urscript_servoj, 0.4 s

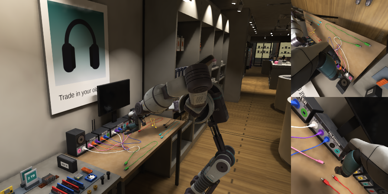R joints 81 31 -69 109 19 -94 52, 746 -57 98, 14 -30 -94, 99 12 10, 16, tips 22 33 153, 23 84 155, 9 55 93. L joints 52 129 -48 141 99 -18 -92, 457 484 265, 75 37 -56, -1 84 54, 17, tips 21 -32 153, 23 -84 155, 9 -55 93. Torso joints 484. Base. Camera -321 1540 835, 49 -84 -24, -86 -50 1
servoj([1.4120, 0.5331, -1.2023, 1.9055, 0.3376, -1.6411, 0.9037]) # right
rq_move(220) # right
set_thumb([0.022, 0.033, 0.153]) # right
set_index([0.023, 0.084, 0.155]) # right
set_middle([0.009, 0.055, 0.093]) # right
servoj([0.9051, 2.2474, -0.8401, 2.4653, 1.7297, -0.3133, -1.6080]) # left
rq_move(219) # left
set_thumb([0.021, -0.032, 0.153]) # left
set_index([0.023, -0.084, 0.155]) # left
set_middle([0.009, -0.055, 0.093]) # left
set_torso([0.484])
set_base([0.000, 0.000, 0.0000])

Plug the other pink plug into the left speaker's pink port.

servoj([1.4171, 0.5292, -1.2146, 1.8918, 0.3839, -1.4979, 0.7713]) # right
set_middle([0.009, 0.054, 0.093]) # right
